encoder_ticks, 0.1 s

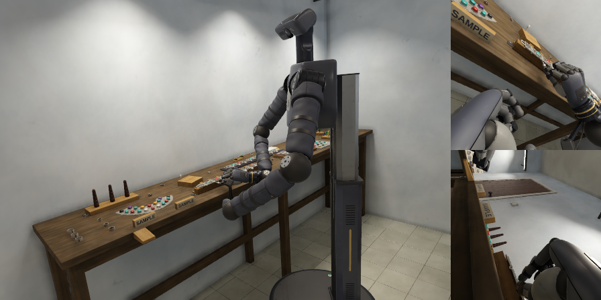R joints 38 22 -114 87 -64 -91 83, 462 -60 38, 89 -26 -38, 46 59 66, 0, tips 15 39 124, 17 53 126, 6 43 74, -10 40 66, -21 39 59. L joints 15 44 -56 76 139 -51 -27, 356 121 12, -53 -81 -24, -85 49 22, 28, tips 16 -17 107, 17 -77 108, 6 -44 74, -10 -40 66, -21 -39 60. Torso joints 839. Base. Camera 228 1330 521, 14 -97 -22, -99 -13 -9
2483,2297,747,3042,1321,1013,2997,0,15,39,124,17,53,126,6,43,74,-10,40,66,-21,39,59,2222,2554,1413,2915,3630,1466,1736,28,16,-17,107,17,-77,108,6,-44,74,-10,-40,66,-21,-39,60,839,0,0,2048

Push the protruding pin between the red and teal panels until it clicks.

2483,2297,747,3042,1321,1013,2997,0,15,43,124,18,48,125,6,43,74,-10,40,66,-21,39,59,2222,2554,1414,2915,3630,1466,1736,28,16,-17,106,17,-77,108,6,-44,74,-10,-40,66,-21,-39,60,839,0,0,2048
